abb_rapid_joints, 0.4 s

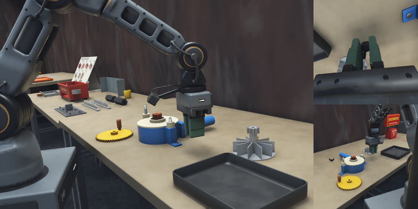R joints 2 26 101 0 53 -13, 518 -16 61, 0 0 -100, -19 98 0, 15. Torso joints 412. Base. Camera 353 -709 279, 10 98 -20, 99 -12 -8
MoveAbsJ [1.9,25.7,101.3,-0.1,53.2,-12.7], vmax, fine, tool0;
g_MoveTo 15.1;
Set_torso [412.5];
Set_base [0.0,0.0,0.0];

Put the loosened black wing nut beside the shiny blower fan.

MoveAbsJ [2.7,30.5,102.4,-0.1,47.2,-26.2], vmax, fine, tool0;
g_MoveTo 0.1;
Set_base [0.1,0.0,0.0];
